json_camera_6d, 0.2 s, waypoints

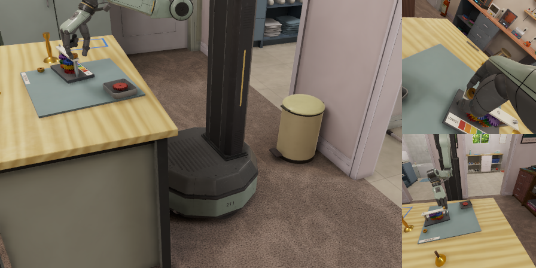R -493 -325 1567, 2 88 47, -78 30 -54, 17, tips 22 33 148, 20 87 151, 8 52 89, -13 48 80. Base. Camera 1418, 2 -85 -52
{"arm": {"position": [-0.493, -0.325, 1.567], "rotation": [0.621, 0.357, -0.698, -0.784, 0.301, -0.543], "gripper": 0.017, "thumb": [0.022, 0.033, 0.148], "index": [0.020, 0.087, 0.151], "middle": [0.008, 0.052, 0.089], "ring": [-0.013, 0.048, 0.080]}, "base": [0.000, 0.000, 0.000]}

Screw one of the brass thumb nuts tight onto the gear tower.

{"arm": {"position": [-0.505, -0.330, 1.577], "rotation": [0.619, 0.360, -0.698, -0.785, 0.306, -0.538], "gripper": 0.018, "thumb": [0.020, 0.030, 0.148], "index": [0.020, 0.082, 0.150], "middle": [0.008, 0.052, 0.089], "ring": [-0.013, 0.048, 0.080]}, "base": [0.000, 0.000, 0.000]}
